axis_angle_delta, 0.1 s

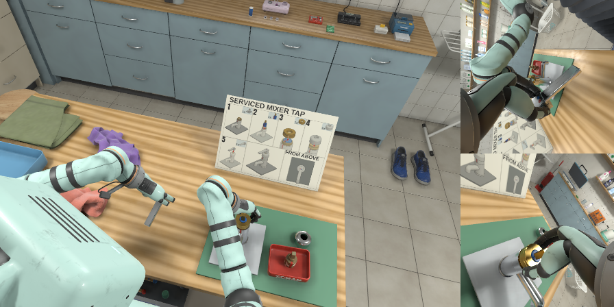R 476 -170 136, 0 1 -100, 40 -92 -1, 46, tips 10 9 104, 18 68 105, 3 68 105. L 433 69 211, 41 -10 -91, 24 97 0, 21, tips 13 -20 104, 18 -53 106, 4 -54 105. Base. Camera -51 -203 1001, 67 11 -74, 23 -97 6

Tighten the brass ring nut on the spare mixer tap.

right position: 0.1 0.1 0.1; rotation: -0.02 -0.03 1.00 16.4; gripper: 5.1; thumb: 0.1 -0.4 0.0; index: 0.0 0.3 0.0; middle: 0.0 0.3 0.0
left position: 0.0 0.1 0.0; gripper: 0.6; thumb: 0.3 -2.2 -0.7; index: -0.1 1.5 -0.6; middle: 0.0 0.5 -0.2
base: 0.0 0.0 0.0
